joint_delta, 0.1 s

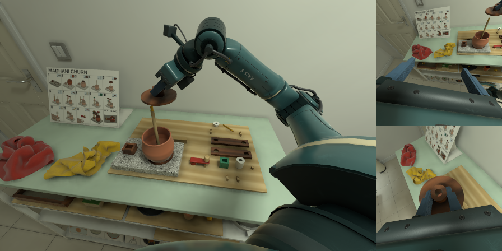R joints 69 55 -40 119 -107 82 25, 503 -195 327, 63 36 -69, 50 -87 0, 33. L joints -3 69 67 143 -75 90 -2, 305 307 402, 79 -34 -52, -56 -74 -37, 110. Torso joints 441. Base. Head -32 39. Camera 102 -46 521, 66 -42 -63, -54 -84 0

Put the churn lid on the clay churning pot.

R494498496539490505538467 B500500500
